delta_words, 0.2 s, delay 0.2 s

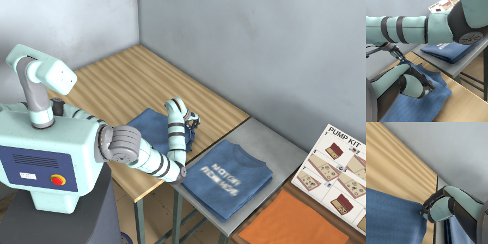R 91 1106 1114, 0 100 0, 88 0 48, 1, tips 13 35 103, 16 47 105, 4 48 105. L -90 1111 902, 23 95 -20, -83 9 -55, 0, tips 10 -40 102, 20 -39 104, 3 -48 105. Base. Camera 1174, 3 69 72, 100 -5 0

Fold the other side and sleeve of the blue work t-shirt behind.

R away 3 close 1t502514494i500488495m500495498 L away 3t502500500i500499500m500500500 B499500500
